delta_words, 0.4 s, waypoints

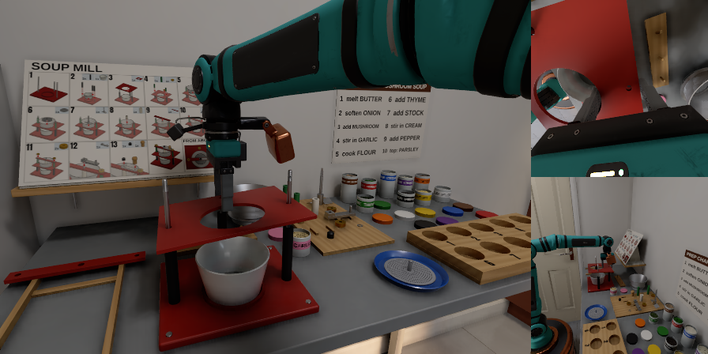R -82 191 539, 0 100 -1, -32 1 95, 66. Base. Camera 353, 0 26 97, 100 -1 0

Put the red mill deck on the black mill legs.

R down 5 near 1 tipnear 1 close 10 B500500500
